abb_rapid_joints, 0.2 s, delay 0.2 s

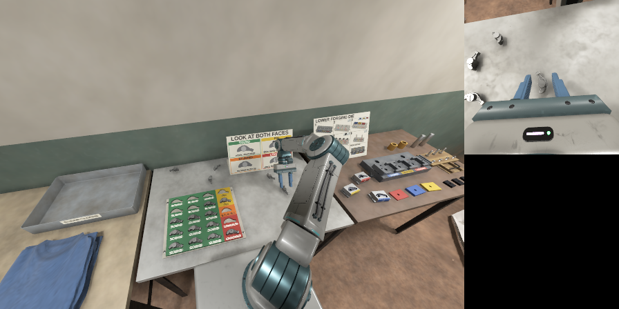R joints 50 69 37 75 -44 91 3, 455 -288 55, -64 6 -76, 10 100 0, 42. Torso joints 570. Base. Camera 4 130 787, 71 -18 -68, -24 -97 0
MoveAbsJ [50.4,69.4,37.4,75.3,-44.2,91.1,3.3], vmax, fine, tool0;
g_MoveTo 42.1;
Set_torso [570.4];
Set_base [0.0,0.0,0.0];

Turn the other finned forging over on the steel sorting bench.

MoveAbsJ [45.5,76.3,34.3,65.3,-44.1,98.6,1.0], vmax, fine, tool0;
